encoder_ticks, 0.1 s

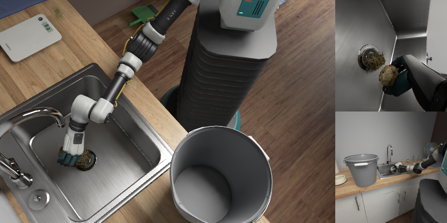R joints 27 35 54 29 -40 -53, 536 -615 807, 13 -58 -80, 93 34 -10, 58, tips 15 11 124, 21 85 126, 4 82 125, -12 79 122, -28 80 109. Torso joints 375. Camera 900 -303 1956, -46 5 -89, -8 99 9
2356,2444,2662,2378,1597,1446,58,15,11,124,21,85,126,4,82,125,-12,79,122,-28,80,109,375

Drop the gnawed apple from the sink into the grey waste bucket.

2326,2453,2798,2348,1512,1511,43,15,22,123,21,80,126,4,76,124,-12,79,122,-28,80,109,375
